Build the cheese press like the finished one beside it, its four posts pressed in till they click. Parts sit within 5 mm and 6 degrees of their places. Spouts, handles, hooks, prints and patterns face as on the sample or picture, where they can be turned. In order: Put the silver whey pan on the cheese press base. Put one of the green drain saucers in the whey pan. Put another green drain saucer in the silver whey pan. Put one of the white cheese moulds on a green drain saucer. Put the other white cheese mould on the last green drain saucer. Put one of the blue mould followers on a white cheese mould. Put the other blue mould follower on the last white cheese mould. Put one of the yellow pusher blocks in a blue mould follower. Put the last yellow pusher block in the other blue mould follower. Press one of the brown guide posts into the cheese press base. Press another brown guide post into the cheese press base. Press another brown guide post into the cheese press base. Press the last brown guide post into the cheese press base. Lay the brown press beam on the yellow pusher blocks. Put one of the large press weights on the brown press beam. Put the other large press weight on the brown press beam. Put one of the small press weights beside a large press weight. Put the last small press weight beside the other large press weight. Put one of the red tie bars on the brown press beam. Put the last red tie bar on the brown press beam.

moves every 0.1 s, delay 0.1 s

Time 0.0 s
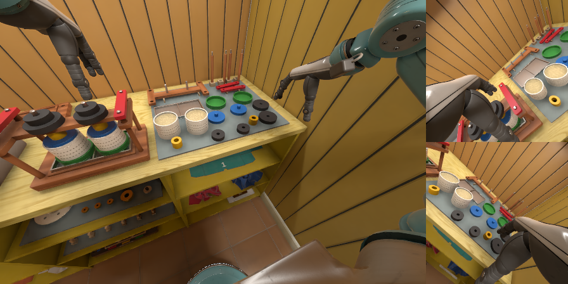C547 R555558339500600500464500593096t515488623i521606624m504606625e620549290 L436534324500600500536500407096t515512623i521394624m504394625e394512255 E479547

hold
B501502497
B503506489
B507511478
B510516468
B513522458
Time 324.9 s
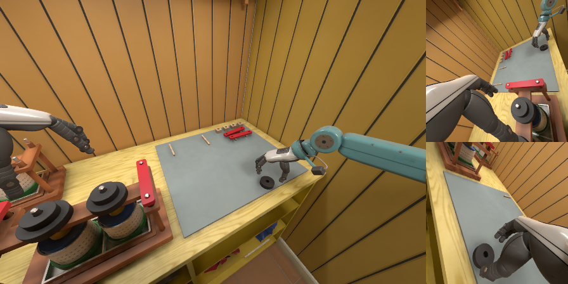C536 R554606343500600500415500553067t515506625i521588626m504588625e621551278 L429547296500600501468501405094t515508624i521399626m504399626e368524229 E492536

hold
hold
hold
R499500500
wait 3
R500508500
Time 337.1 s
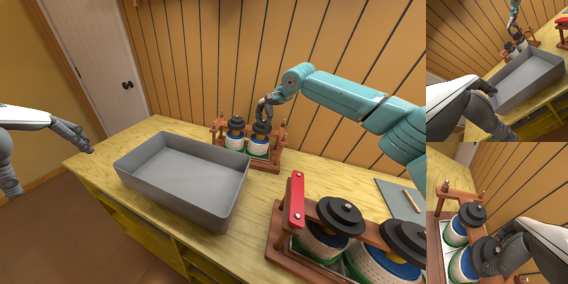C536 R552573387502600499477501597045t515515625i521575626m504575625e594537302 L429547296500600501468501405094t515508624i521399626m504399626e368524229 E492536

hold
R500500500t501510499i500494499m500496499
Rt501500500i500499500m500499500
R500500499t500499500i500501500m500501500
Rt500499500i500502500m500502500
Rt499499500i500502500m500503500
R500499500t500498500i500503500m500503500
R500491500t500493500i500509500m500508500
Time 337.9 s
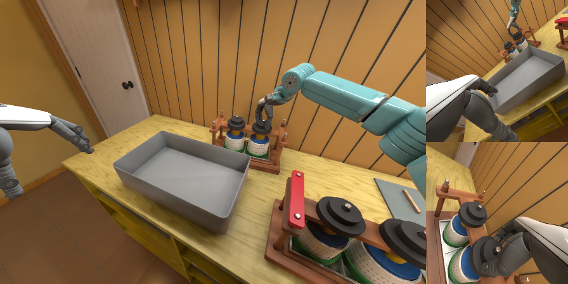C536 R552574387502600500477501597051t515512625i521577626m504578625e594537302 L429547296500600501468501405094t515508624i521399626m504399626e368524229 E492536

R500482499i500510500m500509500
R501474491m500507500
R503471481t500499500e513485490
R506478467500501500500
R508488455t500501500i500499500m500497500
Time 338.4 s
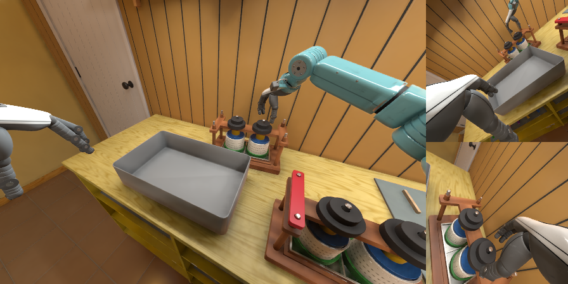C536 R553562381502600500477500597067t515506625i521588626m504587625e596533300 L429547296500600501468501405094t515508624i521399626m504399626e368524229 E492536

R509498450500501501500t500507500i500494500m500495500
R508504449t500509500i500497500m500495500
R507515453t500503500i500496500m500495500
R507523460499501500500t500502500i500496500
R505524472t500502500e518508481
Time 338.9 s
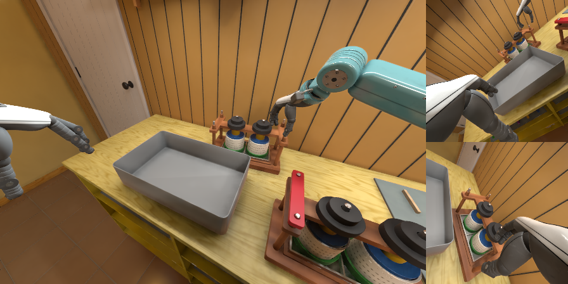C536 R557565356501600501479499598055t515512625i521583626m504581625e614535287 L429547296500600501468501405094t515508624i521399626m504399626e368524229 E492536

R503520483i500499500e511503487
R501512493499500501500t500508499i500496499m500496499e505504494
R500504498t500501500i500498500m500499500e502503498
Ri500499500m500501500
Ri500501500
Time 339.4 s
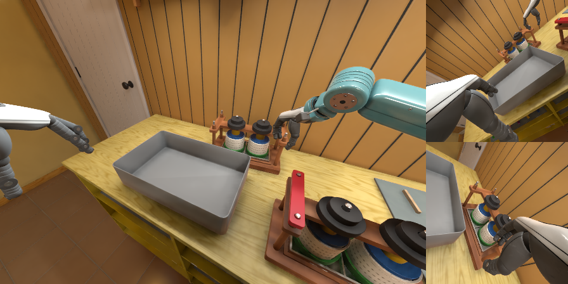C536 R558571349500600500479500598046t515517625i521578625m504578625e619537280 L429547296500600501468501405094t515508624i521399626m504399626e368524229 E492536

hold
hold
B498497497
B493487487
B485474474
B478462462
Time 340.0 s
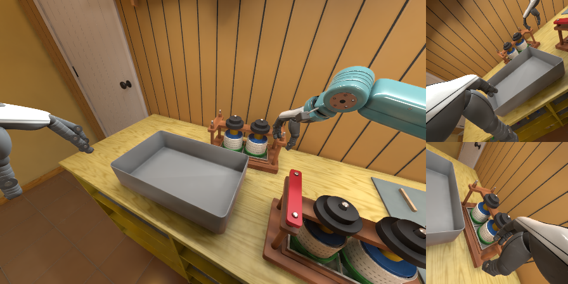C536 R558571349501600500479500598049t515515625i521579625m504579625e620537280 L429547296500600501468501405094t515508624i521399626m504399626e369524229 E492536

B473455455
B472453452
B473455454
B476460460
B482469469
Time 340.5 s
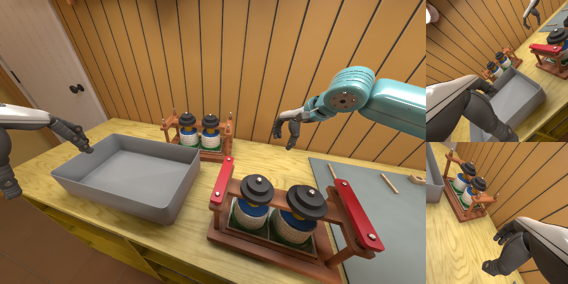C536 R558571349500600500479500598049t515515625i521579625m504579625e619537280 L429547296500600501468501405094t515508624i521399626m504399626e368524229 E492536

B490482482
B497493492
B498490490
B494476479
B489461466
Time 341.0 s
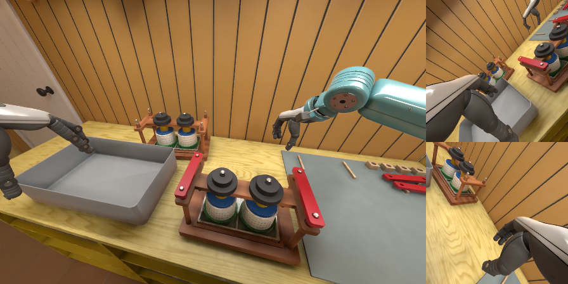C536 R558571349501600500479500598049t515515625i521579625m504579625e621537280 L429547296500600501468501405094t515508624i521399626m504399626e369524229 E492536

B486451457
B484446453
B484447454
B486452458
B489462466
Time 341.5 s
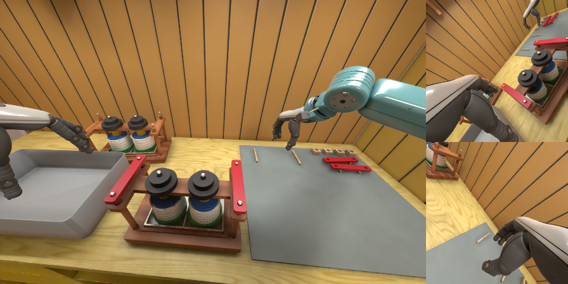C536 R558571349500600500479500598049t515515625i521579625m504579625e619537280 L429547296500600501468500405094t515508624i521399626m504399626e368524229 E492536

B493476478
B497491491
hold
hold
hold
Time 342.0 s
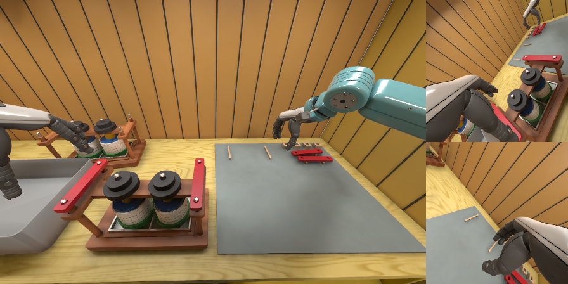C536 R558571349500600500479500598049t515515625i521579625m504579625e619537280 L429547296500600501468501405094t515508624i521399626m504399626e368524229 E492536

hold
hold
hold
R509505504500501500500t500504499i500497500m500497500
R519510508500502500500t500505499i500495500m500495500
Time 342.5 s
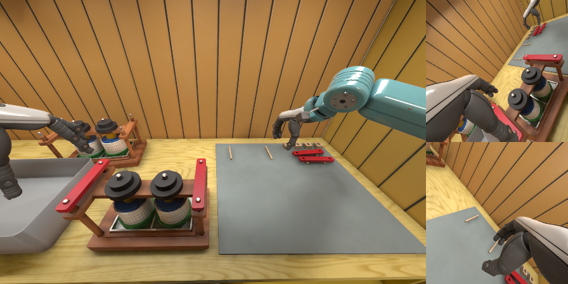C536 R558571349500600500479500598049t515515625i521579625m504579625e619537280 L429547296500600501468501405094t515508624i521399626m504399626e368524229 E492536

R530516512500503500500i500495500m500495500
R537520515500504500500t500503500i500499500m500499500
R541522516500504500500t500509499i500496499m500498499
R542523517500504500500t499500500i500499500m500499500
R543523517500504500500t500505500i500495500m500497500
